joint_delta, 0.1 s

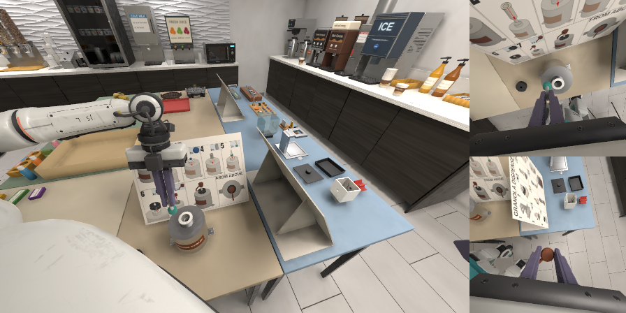R joints 125 63 -94 125 -71 89 34, 387 -217 360, 26 15 -95, 50 -87 0, 32. L joints 101 86 -98 125 -73 97 -103, 277 338 207, -24 -14 -96, 59 -81 -3, 9. Torso joints 396. Base. Head 30 40. Camera 144 42 594, 66 38 -64, 50 -87 0

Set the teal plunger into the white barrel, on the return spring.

R501499501499502501500490 L537438450502519470482492 T499 B500500500 E500500
